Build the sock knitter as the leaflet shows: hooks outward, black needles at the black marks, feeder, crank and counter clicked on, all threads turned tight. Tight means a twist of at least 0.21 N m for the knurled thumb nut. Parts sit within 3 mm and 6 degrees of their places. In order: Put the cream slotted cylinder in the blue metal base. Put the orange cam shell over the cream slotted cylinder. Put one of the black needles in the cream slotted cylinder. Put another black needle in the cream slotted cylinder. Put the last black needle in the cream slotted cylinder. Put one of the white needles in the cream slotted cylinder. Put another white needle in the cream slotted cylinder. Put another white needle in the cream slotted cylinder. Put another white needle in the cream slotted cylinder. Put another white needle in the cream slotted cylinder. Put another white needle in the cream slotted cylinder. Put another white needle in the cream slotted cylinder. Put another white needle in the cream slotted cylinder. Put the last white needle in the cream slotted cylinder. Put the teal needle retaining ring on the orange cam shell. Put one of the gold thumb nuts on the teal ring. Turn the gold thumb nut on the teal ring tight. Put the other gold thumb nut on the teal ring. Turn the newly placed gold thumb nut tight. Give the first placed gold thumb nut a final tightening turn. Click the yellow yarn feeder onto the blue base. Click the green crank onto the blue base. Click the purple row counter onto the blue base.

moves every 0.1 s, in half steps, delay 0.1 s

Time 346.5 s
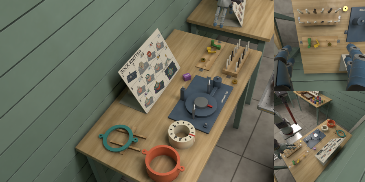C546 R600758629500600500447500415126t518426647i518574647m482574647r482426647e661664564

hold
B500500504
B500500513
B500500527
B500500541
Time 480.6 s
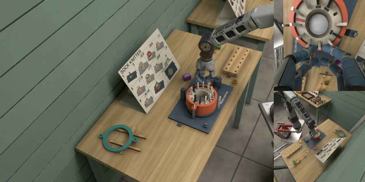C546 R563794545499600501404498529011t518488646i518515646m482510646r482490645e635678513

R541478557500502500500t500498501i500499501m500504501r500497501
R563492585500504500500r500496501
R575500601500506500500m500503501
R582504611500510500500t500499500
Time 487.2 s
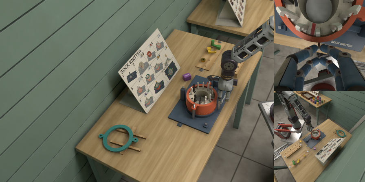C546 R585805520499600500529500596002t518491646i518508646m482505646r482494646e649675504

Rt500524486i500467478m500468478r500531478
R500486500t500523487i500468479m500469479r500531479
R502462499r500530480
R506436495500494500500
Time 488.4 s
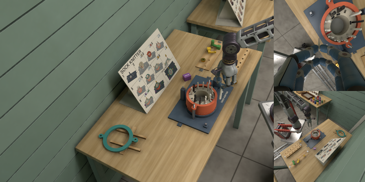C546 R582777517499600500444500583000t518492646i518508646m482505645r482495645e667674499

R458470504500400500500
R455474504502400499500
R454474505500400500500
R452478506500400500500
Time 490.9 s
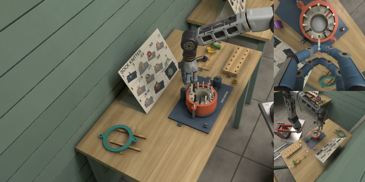C546 R540776524499600499524500403000t518492646i518508646m482505645r482495645e627680507

R503536500
R500526500
R500528500
R500540500
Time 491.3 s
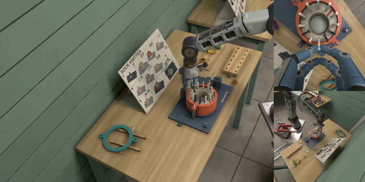C546 R540785524499600499524500403000t518492646i518508646m482505645r482495645e624681508

R500550500
R500544500
R500530500
R500516500
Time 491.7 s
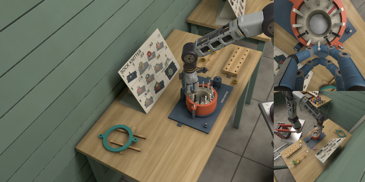C546 R540794524500600499524500403000t518492646i518508646m482505645r482495645e621683508

hold
hold
hold
Rt500512494i500482491m500483491r500516491
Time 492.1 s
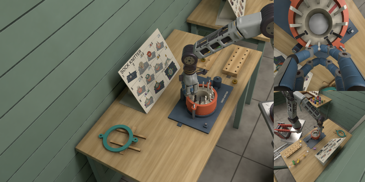C546 R540796524499600499524500403000t518492646i518508646m482505645r482495645e620684509

Rt500499500i500499500m500499500r500501500
Ri500501500m500501500r500499500
hold
Rt500500499i500500499m500500499r500500499
Ri500501499m500500499r500500499
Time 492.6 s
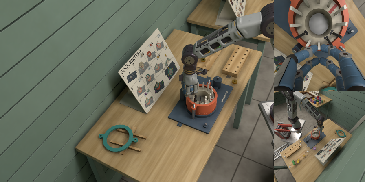C546 R540796524499600499524500403004t518490646i518510646m482507646r482493646e620683509

Rt500496500i500504500m500503500r500497500
Rt500496500i500504500m500503500
Rt500497500i500504500r500498500
Rt500501500i500504500
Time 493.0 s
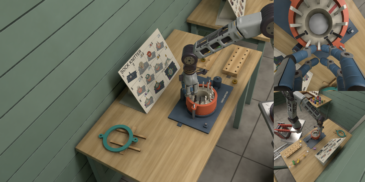C546 R540796524499600499524500403009t518486646i518511645m482509646r482490646e620683509

R500494500
R500484500
R500474500i500502501
R500472500t500499500i500500501m500503500r500497500
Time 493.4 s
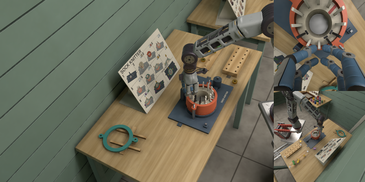C546 R540794524499600499524500403011t518488646i518514645m482510646r482490645e620683509

R500480500t500498501m500504501r500496501
R500490500m500504501
hold
hold
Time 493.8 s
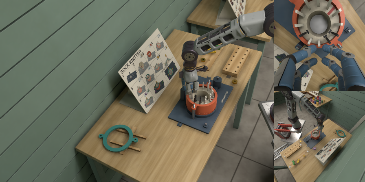C546 R540790524499600499524500403013t518486647i518514646m482514647r482486646e622682508

Rm500501500r500499500
R497500500t500498500i500502500m500502500r500498500
R485504494t500495500i500505500m500506500r500494500
R472508486t500492500i500508500m500509500r500491500
R461510482500500503500t500490500i500511500m500511500r500489500
R453510481t500489500i500512500m500512500r500488500
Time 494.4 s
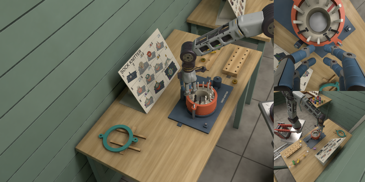C546 R537791522499600499524500403021t518481647i518518646m482518647r482482646e620683508

R443514475499498506500t500488500i500512500m500512500r500488500
R433518471498498507500t500488500i500512500m500512500r500488500
R429516469496498511500t500489500i500512500m500512500r500488500
R426518469496496511500t500489500i500512500m500512500r500488500
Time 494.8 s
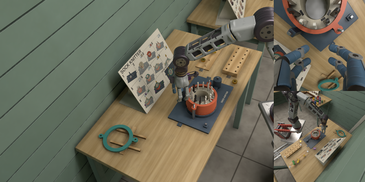C546 R526793517496600499525500403049t518467647i518532646m482532647r482468646e612687507

R427518467495496514500t500489500i500512500m500512500r500488500
R427520467495496514500t500488500i500512500m500512500r500488500
R427518467495498514500t500489500i500512500m500512500r500488500
R426518469495498514500t500489500i500512500m500512500r500488500
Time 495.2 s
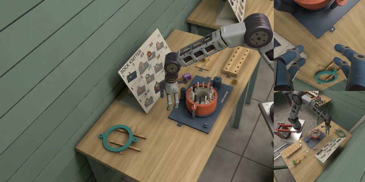C546 R511797511488599495527499404077t518453647i518546647m482546647r482454647e603693506

R426518469497498515500t500489500i500512500m500512500r500488500
R427518467495496516500t500488500i500512500m500512500r500488500
R427520467494496515500t500488500i500512500m500512500r500488500
R427518470495496514500t500490500i500512500m500511500r500488500
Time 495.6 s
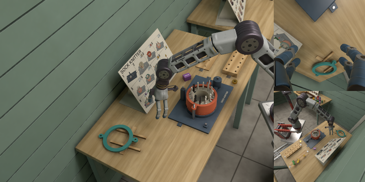C546 R496801504479597492529499404105t518439647i518560647m482561647r482440647e594699504

R426520469497498515500t500491500i500511499m500511499r500489499
R427518467497498515500t500489497i500511497m500511497r500489497
R427520467497496515500t500488495i500510495m500511495r500490495
R426518469497496515500t500488493i500511493m500511493r500489493
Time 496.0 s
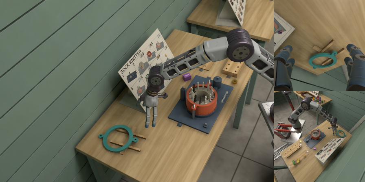C546 R481805497470595489531499405126t518426647i518575646m482575646r482425646e586707502

R427520467495498514500t500489492i500512492m500512492r500488492
R427518467495498514500t500488491i500513491m500512491r500488491
R427520467497498515500t500489491i500513492m500513492r500487492
R429518469497498515500t500489491i500513492m500513492r500487492
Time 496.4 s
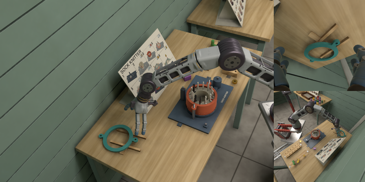C546 R466808490462591486533499406126t518411637i518588638m482588638r482412638e578717500

R429520469497498512500t500492492i500510493m500511493r500489493
R430518471497498510500i500506496
R439516473t500498498i500503498r500497498
R450512478499498506500
